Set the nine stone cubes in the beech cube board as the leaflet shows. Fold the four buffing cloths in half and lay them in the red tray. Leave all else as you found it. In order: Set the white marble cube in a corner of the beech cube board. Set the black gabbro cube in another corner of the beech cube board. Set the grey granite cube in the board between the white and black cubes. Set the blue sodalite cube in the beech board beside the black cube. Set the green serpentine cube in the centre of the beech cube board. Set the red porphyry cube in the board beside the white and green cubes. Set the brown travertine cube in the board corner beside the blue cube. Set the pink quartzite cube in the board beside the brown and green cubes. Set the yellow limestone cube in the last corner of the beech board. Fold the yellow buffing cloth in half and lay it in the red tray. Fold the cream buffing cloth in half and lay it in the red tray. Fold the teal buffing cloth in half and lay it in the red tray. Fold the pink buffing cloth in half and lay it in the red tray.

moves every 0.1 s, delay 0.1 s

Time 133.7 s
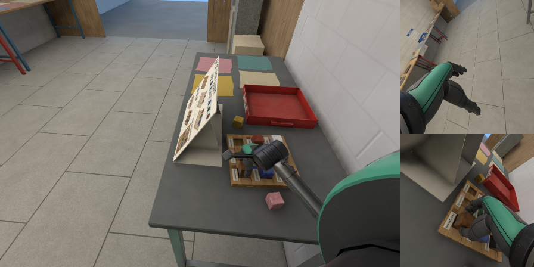C543 R541631349501600502503498600034t515520624i524569626m506569625r490543556l478542551e583595250 L354557276500600501542501409096t515512623i521394624m504394625r487393622l472396602e383564193 E475542

R500501500
R500504500
R500506500
R500507499
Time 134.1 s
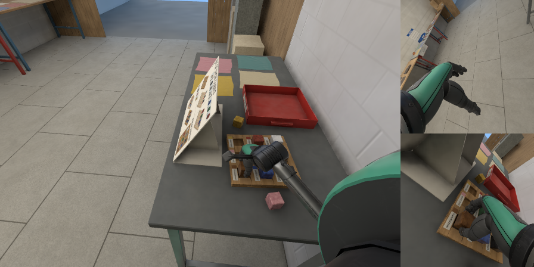C543 R541633349501600502502498600034t515520624i524569626m506569625r490543556l478542551e583595250 L354557276500600501542501409096t515512623i521394624m504394625r487393622l472396602e383564193 E475542

R500505499
R500503500
hold
R500500500
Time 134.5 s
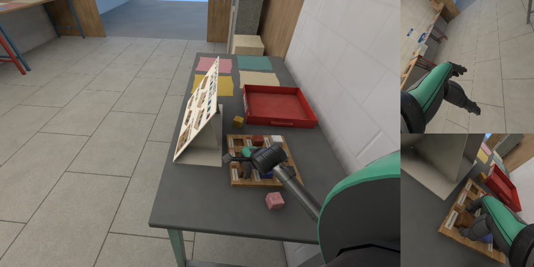C543 R541635349501600502502498600034t515519624i524569626m506569625r490543556l478542551e583595250 L354557276500600501542501409096t515512623i521394624m504394625r487393622l472396602e383564193 E475542

Ri499486496m499487495
hold
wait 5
R500500500t502524494i498489497m499489496
Rt501509499i499496499m500496499
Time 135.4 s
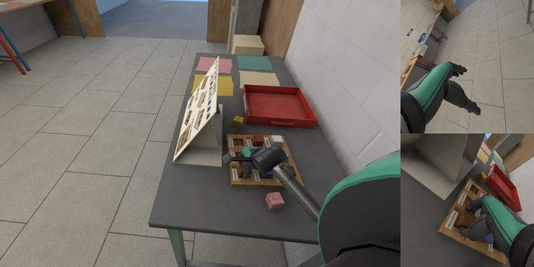C543 R541635349501600502502498600034t515519624i524569626m506569625r490543556l478542551e583595250 L354557276500600501542501409096t515512623i521394624m504394625r487393622l472396602e383564193 E475542

Rt500499500i500501500m500501500
Rt500499500
Rt500499500i500502500m500502500
Rt500498500i500502500m500502500
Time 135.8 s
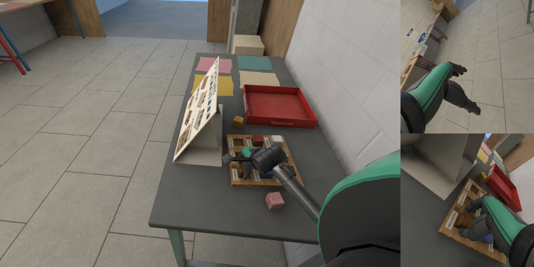C543 R541635349501600502502498600038t515517625i524570626m506570626r490543556l478542551e583595250 L354557276500600501542501409096t515512623i521394624m504394625r487393622l472396602e383564193 E475542

Rt500496500i500506500m500506500r500500501l500500501
Rt500492500i500511500m500510500r500500503l500498503
Rt500494500m500509500r500499503l501497504
Rt500498500r500498506l501499503
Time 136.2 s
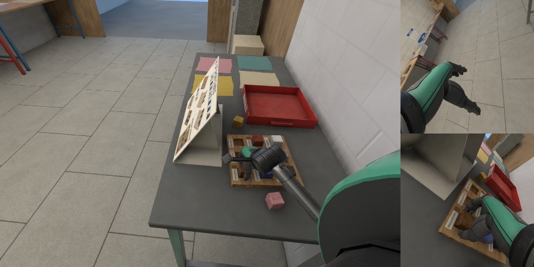C543 R541635349501600502502498600049t515513625i524577626m506577626r490543557l478542552e583595250 L354557276500600501542501409096t515512623i521394624m504394625r487393622l472396602e383564194 E475542

Rr500499504l500500502
Rr500500504l500500502
Rr500500502
Rr500500502l500500502
Rr500500502
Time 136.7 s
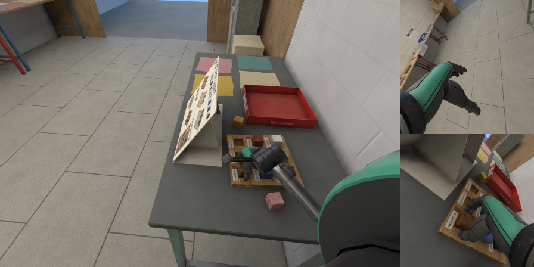C543 R541635349501600502502498600056t515511625i524582626m506582626r490541564l478540557e583595250 L354557276500600501542501409096t515512623i521394624m504394625r487393622l472396602e383564194 E475542

Rr500500502l500500502
Rr500499501
R500498500r500499501l501500501
R500490500
R500480500l501500501
R501473499l500499501
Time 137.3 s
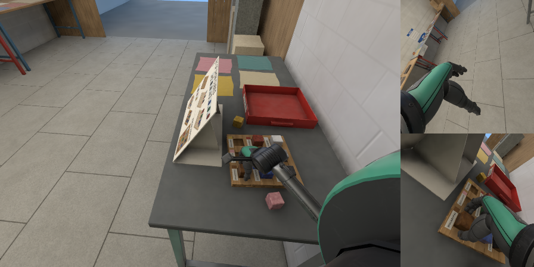C543 R541633349501600502502498600056t515511625i524582626m506582626r490540566l479540559e583595250 L354557276500600501542501409096t515512623i521394624m504394625r487393622l472396602e383564194 E475542

R502472496499499501500
R509482484499496503500
R518494471498494505500
R525500463498494505500
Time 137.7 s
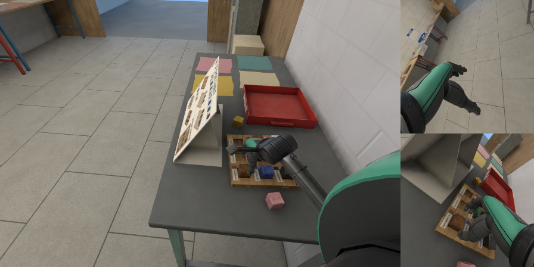C543 R543623346499600502500498600056t515511625i524582626m506582626r490540566l478539560e586594248 L355557276500600501542500409096t515512623i521394624m504394625r487393622l472396602e384564193 E475542

R528502461499494505500
R529505464499494506500
R528507469498494505500
R523507477498495504500
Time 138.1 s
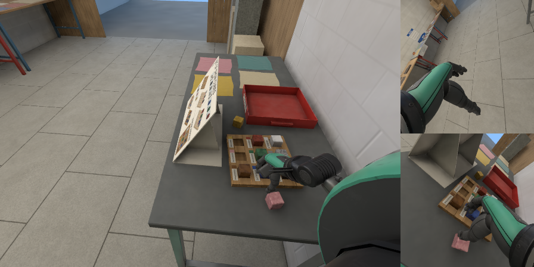C543 R552624332492600500492499600056t515511625i524582626m506582626r490540566l478539560e594583228 L354557276500600501542501409096t515512623i521394624m504394625r487393622l472396602e383564194 E475542

R517506485499496503500
R510504493
hold
hold
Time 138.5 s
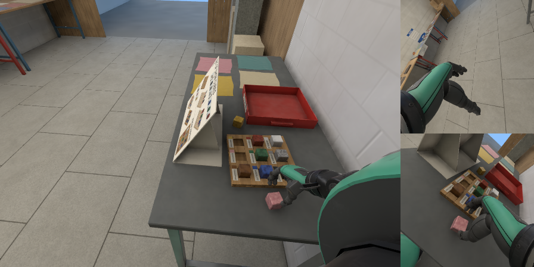C543 R562626322487599498485500599056t515511625i524582626m506582626r490540566l478539560e597574219 L354557276500600501542501409096t515512623i521394624m504394625r487393622l472396602e383564194 E475542

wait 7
R500500500
hold
hold
R499506499t500496500i499504500m500504500
R499513499
